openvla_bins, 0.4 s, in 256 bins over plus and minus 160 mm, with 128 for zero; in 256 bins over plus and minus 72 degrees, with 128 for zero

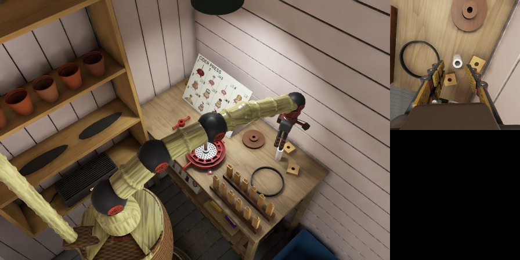R 420 51 1548, 1 61 79, 51 -69 52, 49. Base. Camera 1442, -5 -61 -79

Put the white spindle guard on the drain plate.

137 142 150 127 129 127 95 128 128 128
